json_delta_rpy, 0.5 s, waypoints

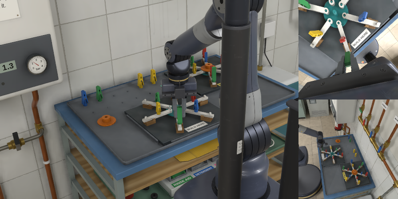R 368 -3 93, 0 1 -100, -49 -87 0, 15. Base. Camera -599 648 772, 77 -43 -47, -51 -86 -6

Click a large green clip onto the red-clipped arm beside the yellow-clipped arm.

{"arm": {"position": {"x": 0.8, "y": -0.1, "z": -12.1}, "rotation": {"roll": -0.3, "pitch": -0.2, "yaw": -0.1}, "grip": 0.01}, "base": {"forward": 0.1, "left": 0.0, "turn_left": 0.0}}
